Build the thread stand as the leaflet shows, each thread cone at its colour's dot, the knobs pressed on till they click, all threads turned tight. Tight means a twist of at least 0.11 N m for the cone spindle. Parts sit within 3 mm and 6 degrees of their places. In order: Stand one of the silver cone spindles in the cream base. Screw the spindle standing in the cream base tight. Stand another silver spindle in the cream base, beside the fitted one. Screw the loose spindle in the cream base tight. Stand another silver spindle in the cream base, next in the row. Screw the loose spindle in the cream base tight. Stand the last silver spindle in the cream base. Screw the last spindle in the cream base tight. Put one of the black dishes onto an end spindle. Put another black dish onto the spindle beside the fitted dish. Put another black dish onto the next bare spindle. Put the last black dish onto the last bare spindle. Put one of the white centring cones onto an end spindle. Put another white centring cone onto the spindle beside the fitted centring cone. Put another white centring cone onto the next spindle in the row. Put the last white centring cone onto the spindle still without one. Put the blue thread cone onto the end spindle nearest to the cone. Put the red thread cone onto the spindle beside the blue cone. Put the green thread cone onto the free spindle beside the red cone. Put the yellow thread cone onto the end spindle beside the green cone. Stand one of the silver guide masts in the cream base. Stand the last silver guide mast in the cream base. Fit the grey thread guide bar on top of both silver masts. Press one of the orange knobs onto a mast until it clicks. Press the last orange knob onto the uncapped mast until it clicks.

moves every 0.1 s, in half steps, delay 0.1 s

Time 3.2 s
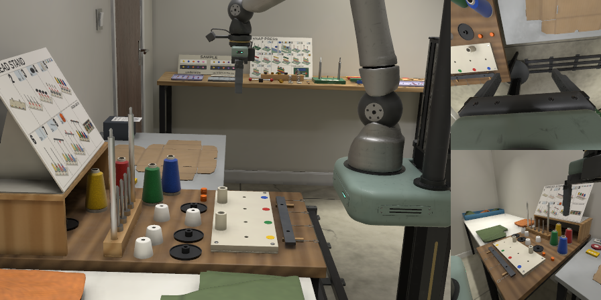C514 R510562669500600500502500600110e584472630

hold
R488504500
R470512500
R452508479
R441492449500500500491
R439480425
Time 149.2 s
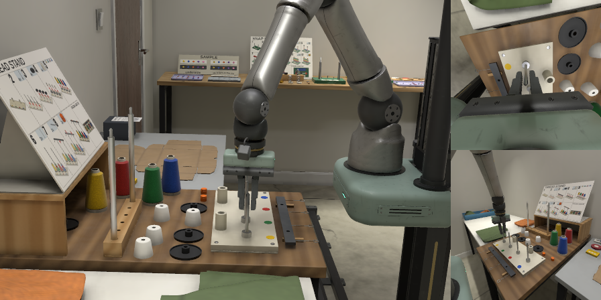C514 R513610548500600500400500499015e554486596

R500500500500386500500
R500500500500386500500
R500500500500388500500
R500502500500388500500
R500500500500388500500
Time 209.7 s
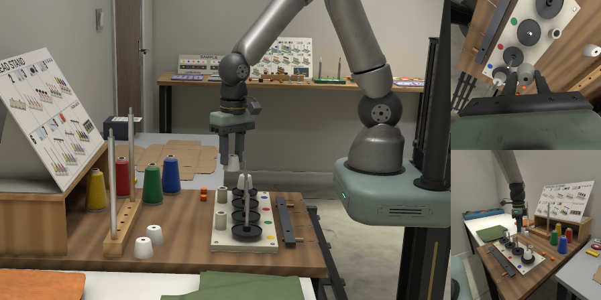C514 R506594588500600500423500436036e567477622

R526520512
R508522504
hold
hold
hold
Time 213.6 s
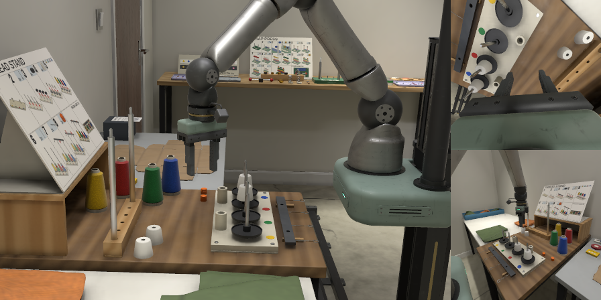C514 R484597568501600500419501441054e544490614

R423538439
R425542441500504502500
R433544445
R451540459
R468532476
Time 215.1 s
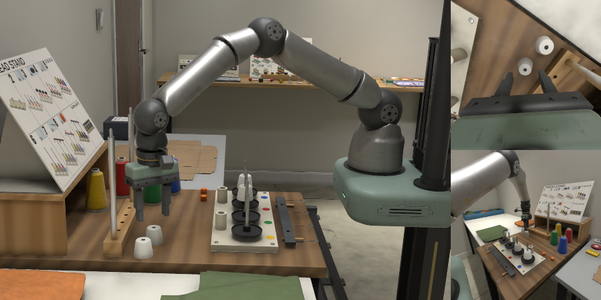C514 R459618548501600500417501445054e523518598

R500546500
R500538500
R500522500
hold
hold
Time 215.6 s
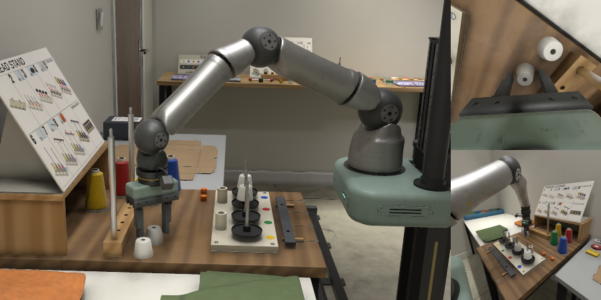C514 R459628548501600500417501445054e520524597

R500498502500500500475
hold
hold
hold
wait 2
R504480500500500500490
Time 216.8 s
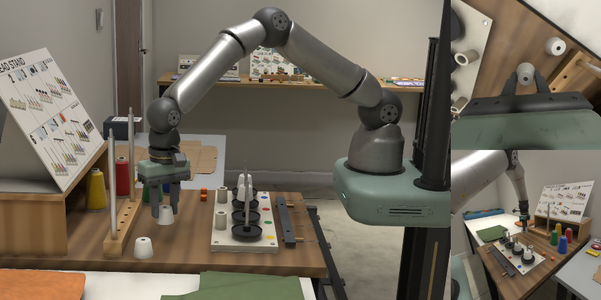C514 R468615552500600500416500446036e526512601

R576448531500504498500
R578450531500504498500
R580454531500504498500
R580458533500504498500
R582460533500504498500
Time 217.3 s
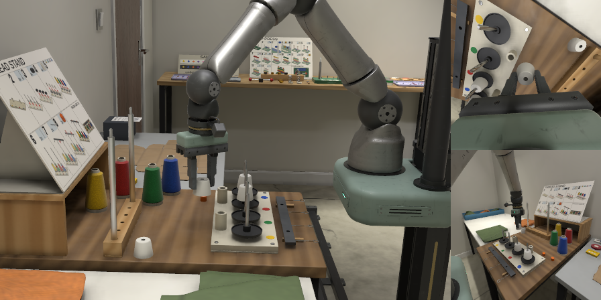C514 R489601560500600500414500449036e543492609

R582462531500504500500
R582468531500504500500
R576478531
R554496523
R530512510
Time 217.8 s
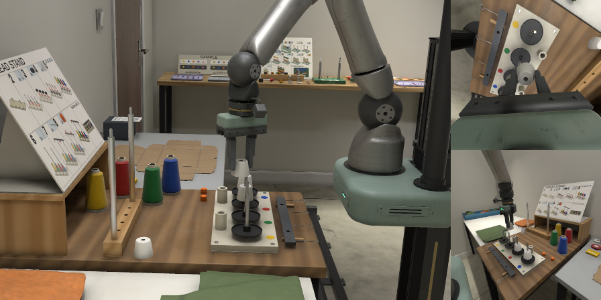C514 R511592569500600500412499452036e564478614

R510512504502502498500
R502504502
R500500500500500500500
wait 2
R500510498
R500522498
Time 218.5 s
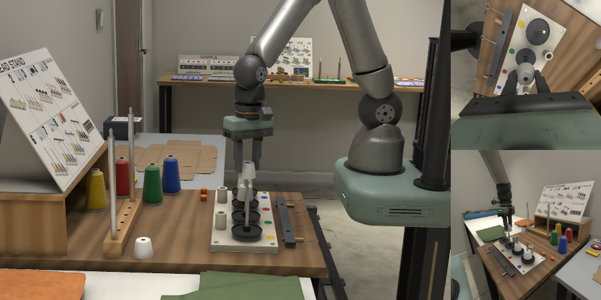C514 R513594570500600500412501452036e566477614

R498526500
R500528502
R500542500
R500556500
R498560500
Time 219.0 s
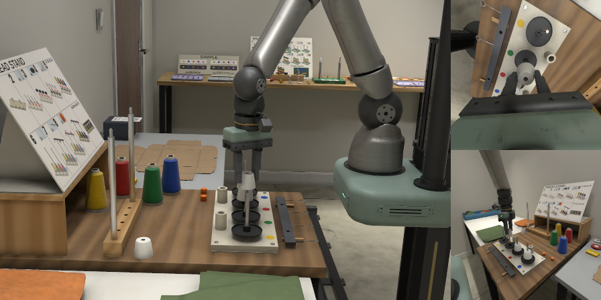C514 R513603570501600500412501452036e560480613

R498556500
R500542498
R500528500
R500514500
hold
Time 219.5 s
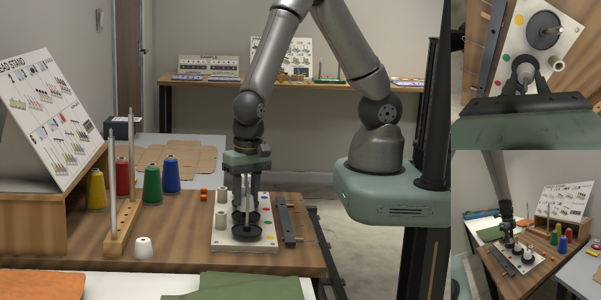C514 R513616570500600500412500452036e551485610

hold
R498500500500500500514
hold
R500500500
hold
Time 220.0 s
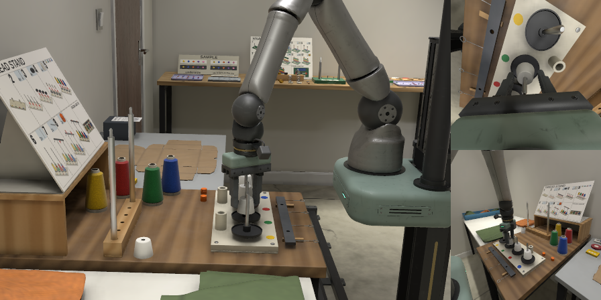C514 R513616570500600500412500452050e551486609

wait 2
R500476500
R500450500
R500426500
R492416494500496500500
R466424477500492500500
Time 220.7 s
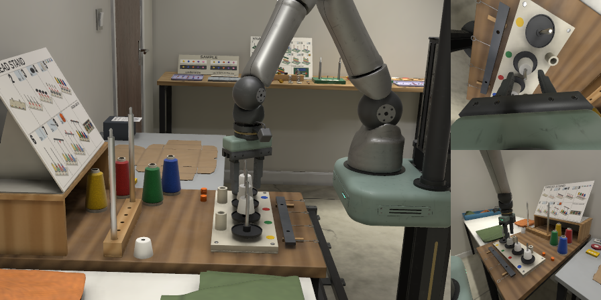C514 R513604570500600500412500452050e557481612

R441444459500488498500
R421472447500484498500
R415496443500482500504
R413512443500482500500
R415520443500482502500
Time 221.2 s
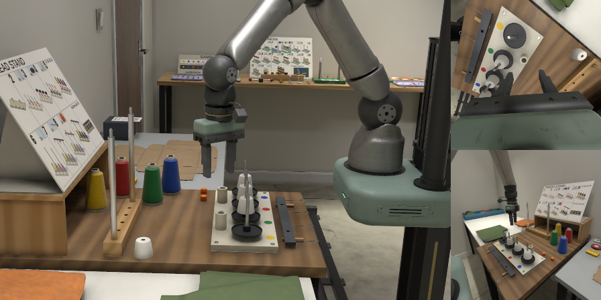C514 R494594557501600500420501440054e551485611

R417526443500480502500
R417530443498480502500
R417534445498480502500
R419538447500482502500
R421544447500484500500
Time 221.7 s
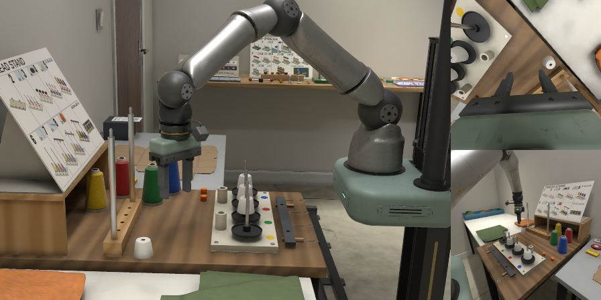C514 R471602541501600500433501426054e531505601

R427546451500486500500
R447542465500490502500
R466532477
R484516490498498502500
R496506496
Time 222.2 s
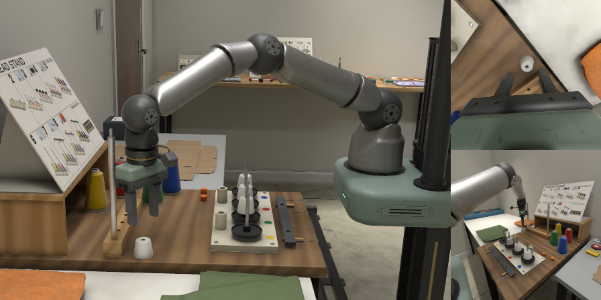C514 R456612532501600501440501420054e521527589

hold
hold
hold
R500520500
R500540498
R500552498
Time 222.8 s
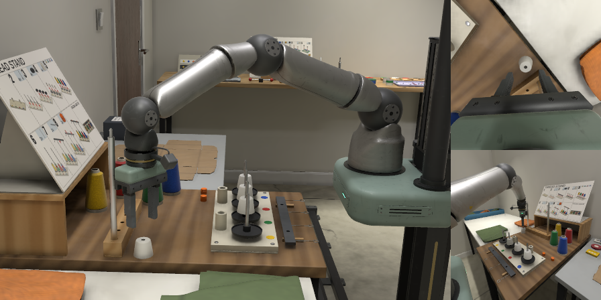C514 R456614531500600500440500420054e520528589

R500550500
R500548500
R500538500
R500522500
hold
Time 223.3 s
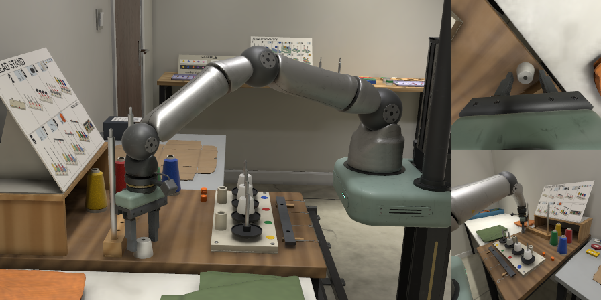C514 R456627531501600500440500420054e518535587

hold
R500498500500500500475
hold
R500500500
hold
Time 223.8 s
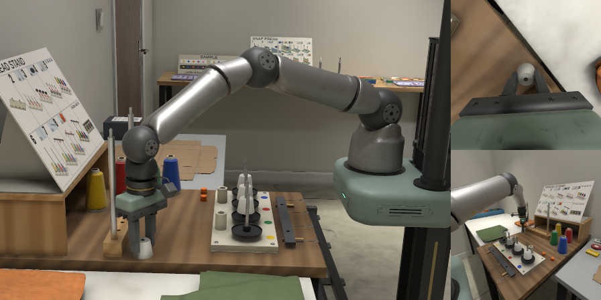C514 R456628531500600500440500420034e518535587

hold
R500500500500500500494
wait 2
R504480502
R510458504
R532440508
R554436515
R568436521
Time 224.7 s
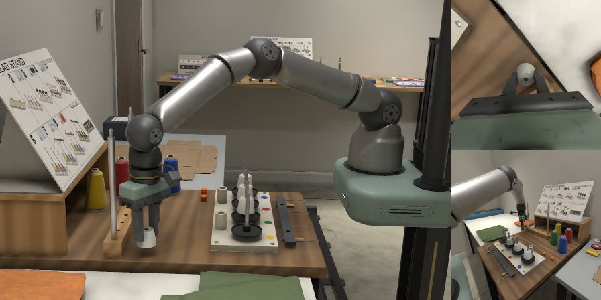C514 R459620532500600500440500420034e520527590

R574442523
R580448523
R584450523
R584454523
R584458523
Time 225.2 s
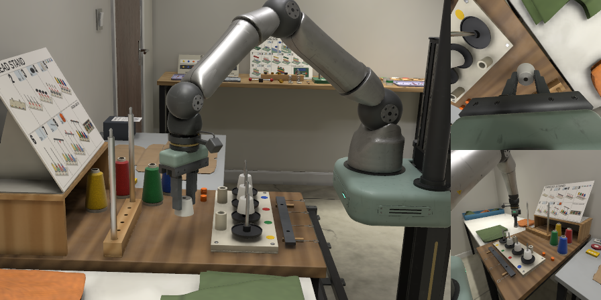C514 R480604538500600500440500420034e533503599

R586460525
R586462525
R588468523
R582478523
R558496517
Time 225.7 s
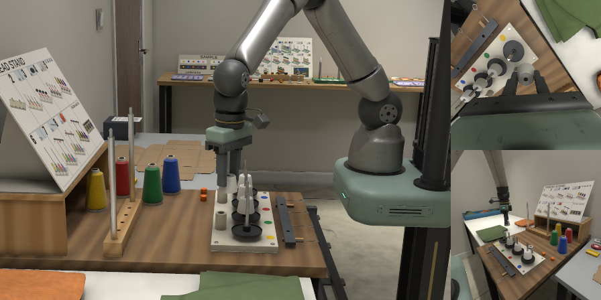C514 R504594545500600500440500420034e550486606

R530512508
R512514502
hold
R500500500
hold
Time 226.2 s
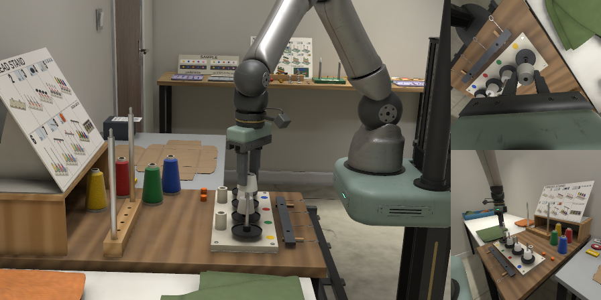C514 R513595548500600500440500420034e556483607

hold
R500510500
R500522500
R500526500
R498528500
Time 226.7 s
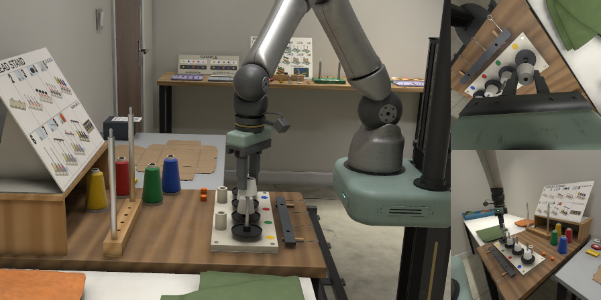C514 R513598548501600500440500420034e554484607

R498540500
R498554500
R498560500
R498558500
R498544500
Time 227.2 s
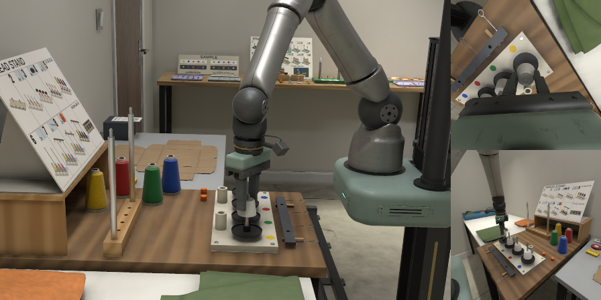C514 R513611548501600500440500420034e548489603

R498528500
R498512500
hold
hold
R498500500500500500516
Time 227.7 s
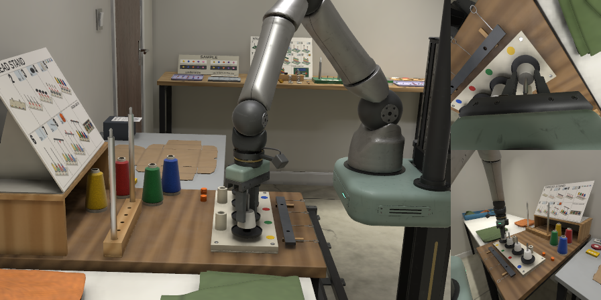C514 R513616548500600500440500420034e544492601

hold
hold
hold
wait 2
R500476500
R500450502
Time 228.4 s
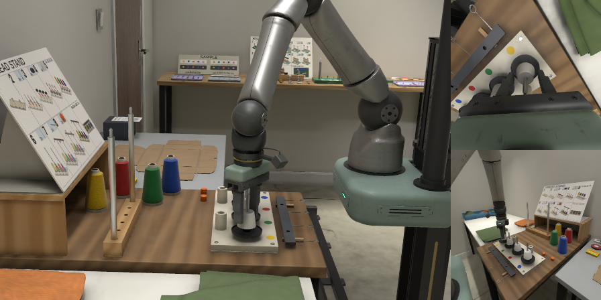C514 R513616548501600500440500420050e544492601

R498428506
R492420514
R473434542500502500500
R457456571500502498505
R449474585500502498500
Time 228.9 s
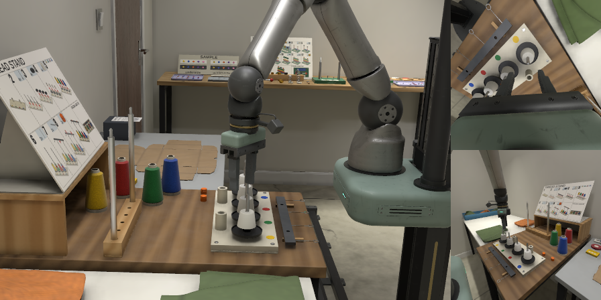C514 R508597554500600500439500421050e553484609

R447484587500502500505
R447490587500504500500
R445492589502504500505
R447496589502504500500
R447498589500504500504
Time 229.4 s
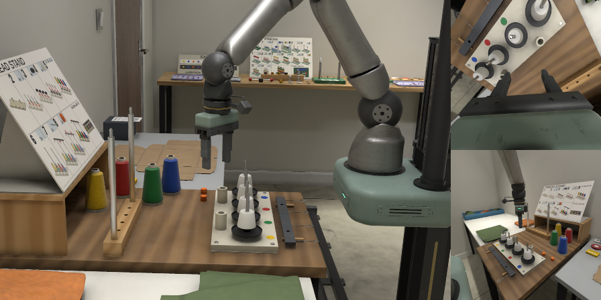C514 R493593579501600500437501422065e554483621

R445500589500504500500
R445500589500504502503
R447502589
R447504589502504500500
R445508589
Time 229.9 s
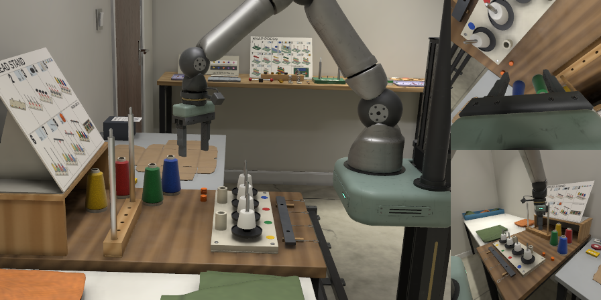C514 R478594604500600500434500424072e550486631

R445510587500504500500
R449510587
R451514581
R461518561
R475518540500502502500
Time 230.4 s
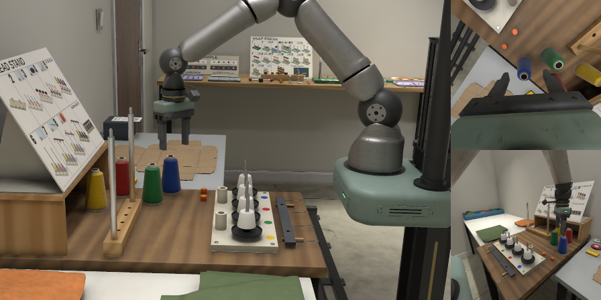C514 R464597628501600500433501426072e543495641

R490512520
hold
hold
hold
hold
R498516500
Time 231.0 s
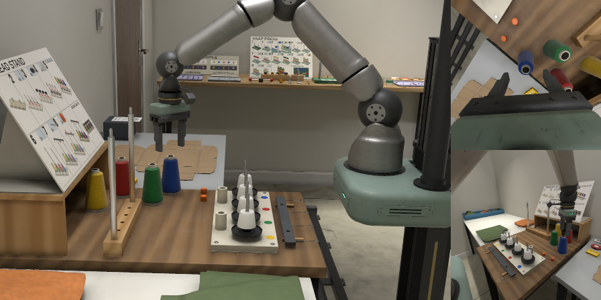C514 R462599631500600500432500427072e540497644

R498532500
R500542500
R502542500
R500544500
R500544500
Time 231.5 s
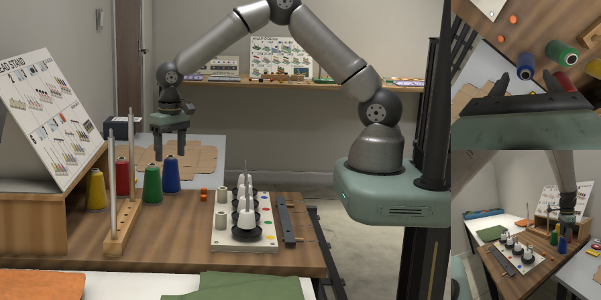C514 R462607631500600500432500427072e537501645

R500538500
R500530500
R500516500
hold
hold
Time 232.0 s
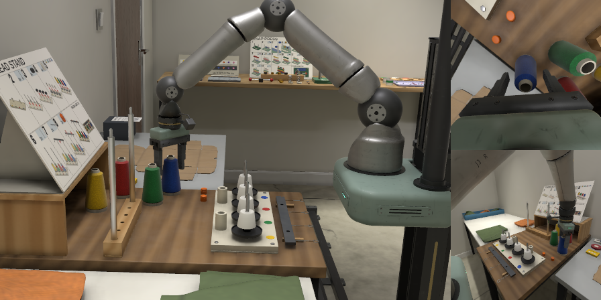C514 R462616631500600500432500427072e534505645

R500500500500500500468
hold
hold
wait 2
R500500498500500500493
R500500498500500500504
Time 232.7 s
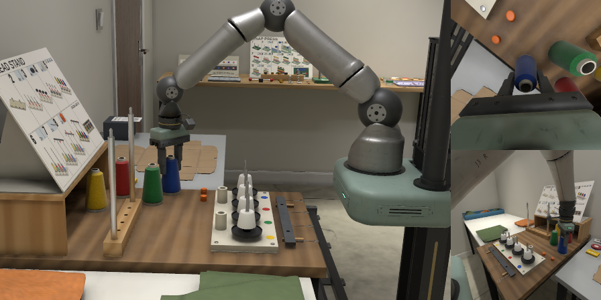C514 R462616631500600500432500427046e534505645

R500500500
hold
hold
hold
R510478496
R522456492
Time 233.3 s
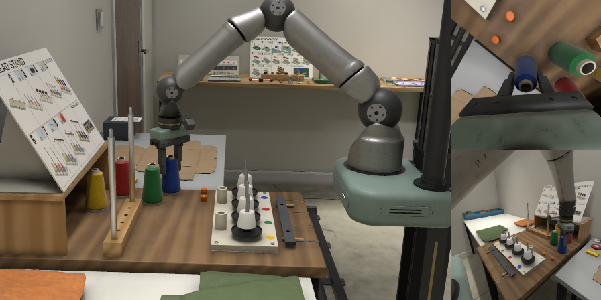C514 R462616631500600500432500427046e534505645

R546438485
R566430479
R578428473500498498500
R580432471
R582436473
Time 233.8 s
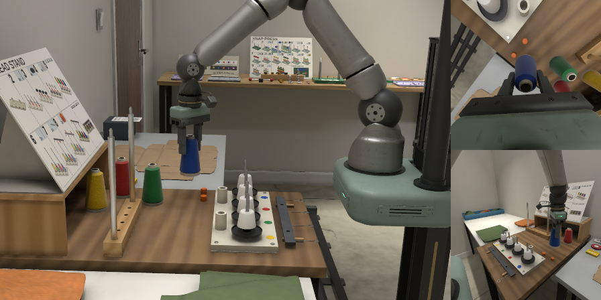C514 R478598626500600500433500426046e549490642

R586436471
R588440471
R588446469
R592454467500498498500
R588468469
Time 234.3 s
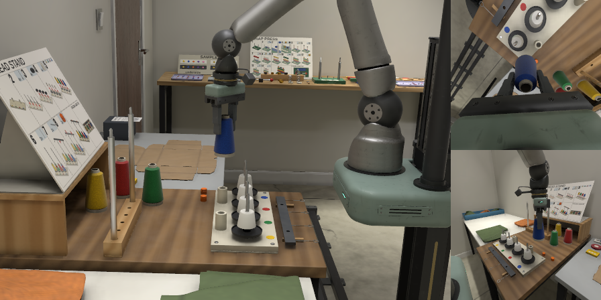C514 R502582618500600500433500426046e574475631

R562498479
R532522488
R510520496
hold
R500500500
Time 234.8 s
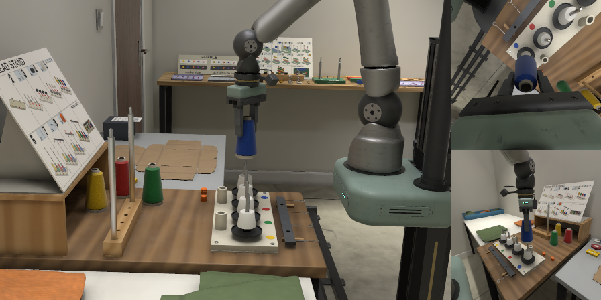C514 R514583614501600500433501425046e586471623

hold
hold
R500512500
R500524500
R500530500
R500532500
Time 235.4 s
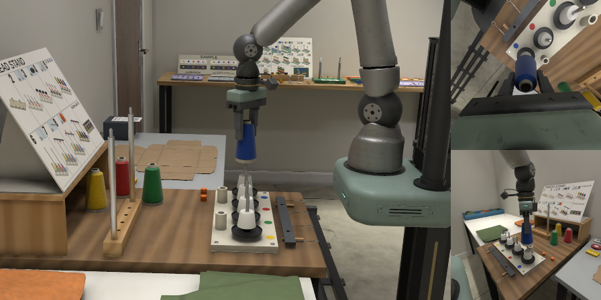C514 R514586614501600500433501426046e584471625

R500548500
R500562500
R500568500
R500564500
R500550500
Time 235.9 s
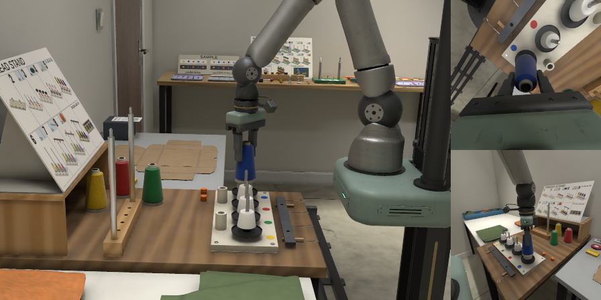C514 R514602614501600500433501425046e573475630

R500532500
R500514500
hold
hold
hold
hold
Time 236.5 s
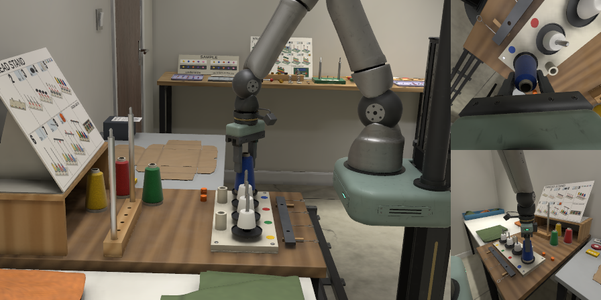C514 R514608614501600500433501426046e566478632

R500500500500500500516
hold
hold
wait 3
R500476500
R496452500500502500500
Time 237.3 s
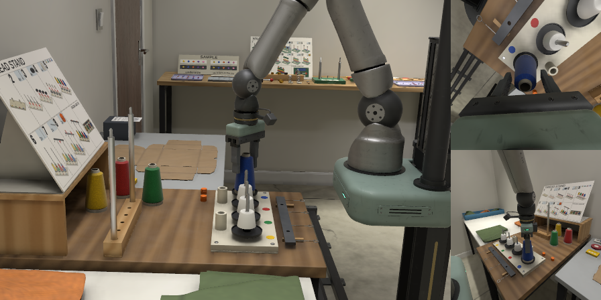C514 R514608614501600500433501426062e566478632

R484436502500512500500
R462432505500524500500
R434444509500540500500
R412464511500554500504
R400480511500566500500
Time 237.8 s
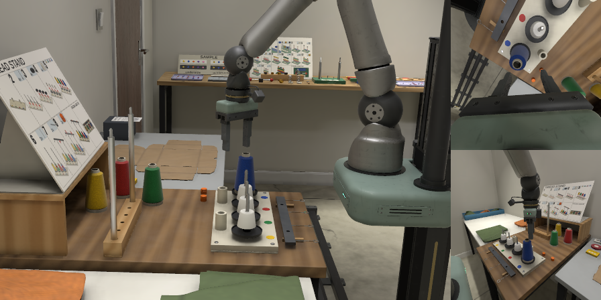C514 R505592615501600500421500439062e573475630

R400488511500574500500
R398492510500578500500
R396496512500582500505
R398500512502586502500
R400502511502588502500
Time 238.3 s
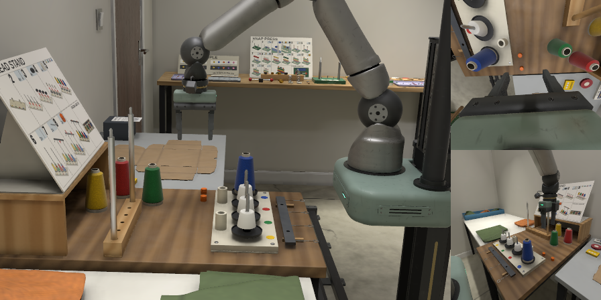C514 R477588618501600499400501506071e554484632

R398504510500586502500
R398508510500582500500
R398512510500578500500
R400516511500574502500
R404524513500566502500
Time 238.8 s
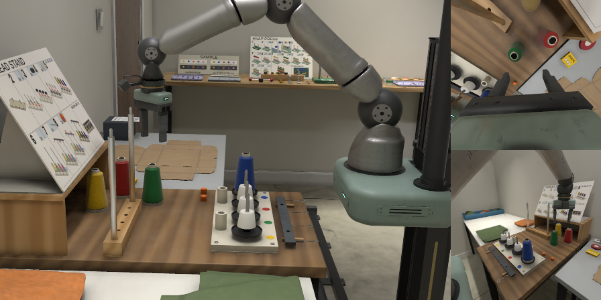C514 R449590621501600499436501577071e533501627

R410532511500554502500
R436536505500538502500
R466532503502522502500
R486516502500510502500
hold
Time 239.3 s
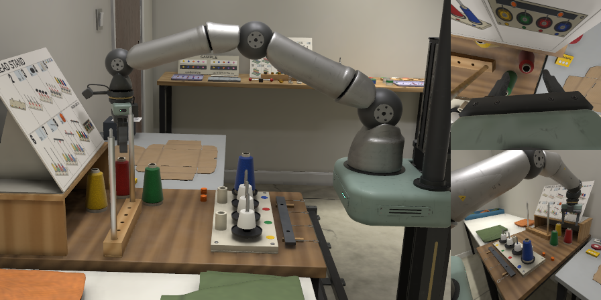C514 R429598623500600500476500597071e518523624

hold
hold
hold
hold
R500518502
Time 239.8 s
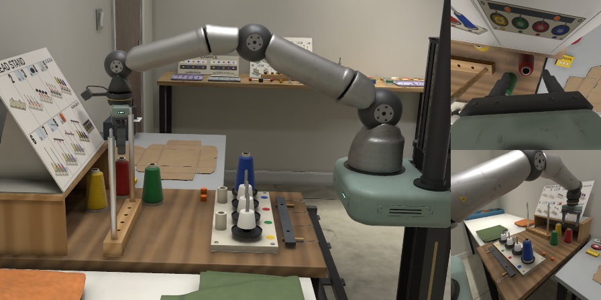C514 R428599623500600499477501597071e517523624

R500536502
R498546500
R500546500
R500544500
R500536500
